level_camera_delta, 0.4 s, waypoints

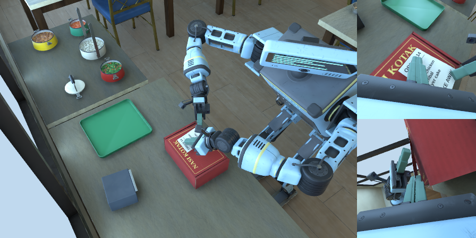R 66 1071 823, -3 11 -99, 9 99 11, 0. L 14 1065 747, -68 61 41, 52 0 85, 0. Base. Camera 1175, -2 78 63, 100 2 0

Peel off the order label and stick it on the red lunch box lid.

R500500500499500501510 L500514499500499500501 B501500501
